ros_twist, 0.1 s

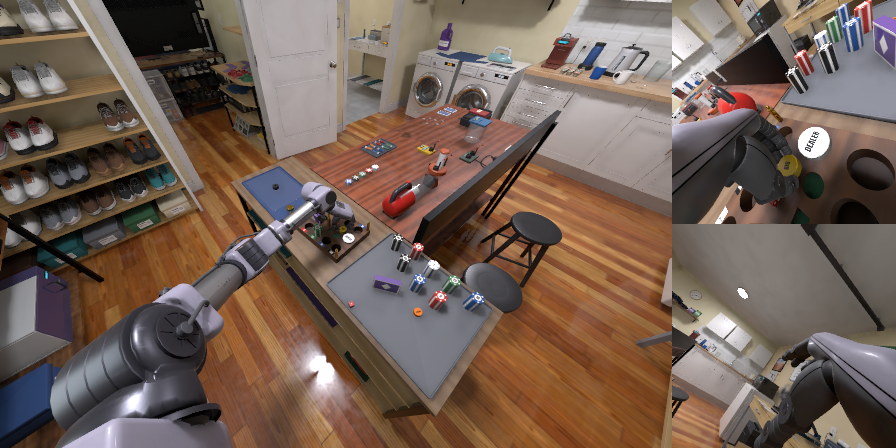R 318 -250 189, 88 0 -47, 47 0 88, 96, tips 15 -12 123, 26 105 124, 5 106 125, -16 106 122, -40 102 103. L 537 575 52, 0 0 -100, -94 33 0, 25, tips 15 -26 124, 22 -67 126, 5 -65 126, -12 -43 56, -28 -40 51. Base. Head 59 48. Camera 200 68 759, 34 57 -75, 86 -51 0

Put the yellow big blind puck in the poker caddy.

right_twist: {linear: {x: 0.000, y: 0.000, z: 0.000}, angular: {x: 0.00, y: 0.00, z: 0.00}}
right_gripper: {position: 0.096}
right_thumb: {thumb_x: 0.000, thumb_y: 0.000, thumb_z: 0.000}
right_index: {index_x: 0.000, index_y: 0.000, index_z: 0.000}
right_middle: {middle_x: 0.000, middle_y: 0.000, middle_z: 0.000}
right_ring: {ring_x: 0.000, ring_y: 0.000, ring_z: 0.000}
right_little: {little_x: 0.000, little_y: 0.000, little_z: 0.000}
left_twist: {linear: {x: 0.000, y: 0.000, z: 0.000}, angular: {x: 0.00, y: 0.00, z: 0.00}}
left_gripper: {position: 0.010}
left_thumb: {thumb_x: 0.000, thumb_y: 0.000, thumb_z: 0.000}
left_index: {index_x: 0.000, index_y: 0.000, index_z: 0.000}
left_middle: {middle_x: 0.000, middle_y: 0.000, middle_z: 0.000}
left_ring: {ring_x: 0.000, ring_y: 0.000, ring_z: 0.000}
left_little: {little_x: 0.000, little_y: 0.000, little_z: 0.000}
cmd_vel: {linear: {x: 0.000, y: 0.000}, angular: {z: 0.00}}
head: {pan: 0.00, tilt: 0.00}
